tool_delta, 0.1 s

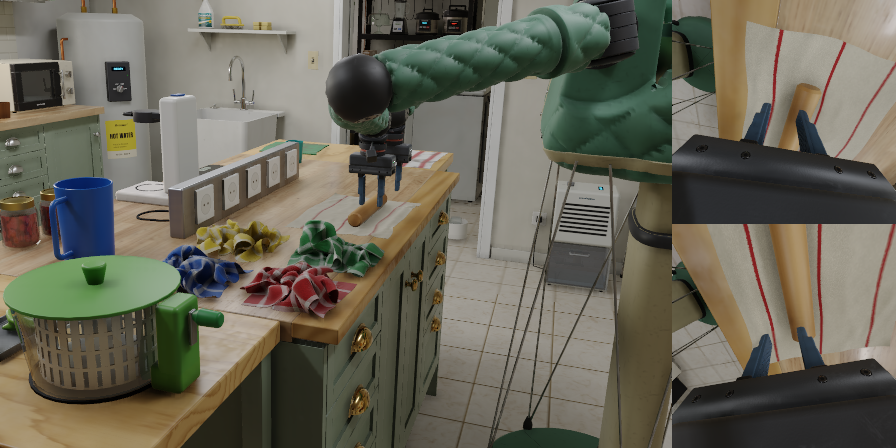R 160 423 1833, 0 100 0, -95 0 32, 36. L 100 423 1657, 0 100 0, -95 0 32, 36. Base. Camera 1400, 1 28 96, 100 -2 0

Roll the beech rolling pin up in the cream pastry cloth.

R501468512500500500492 L501468511500500500492 B500500500
